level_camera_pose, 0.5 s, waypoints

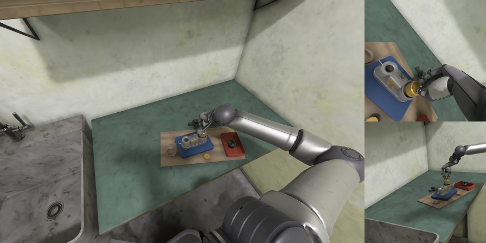R 94 523 427, 1 100 0, -34 0 94, 4, tips 13 31 104, 20 48 105, 5 47 104, -8 36 47. Base. Head -30 48. Camera 646, 0 74 67, 100 0 0
R524631357501600500466500594004t500500500i500500500m500500500r500500500 B500500500 E500500

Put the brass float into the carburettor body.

R523634357500600500466500594000t501509498i499494498m500497499 E501500
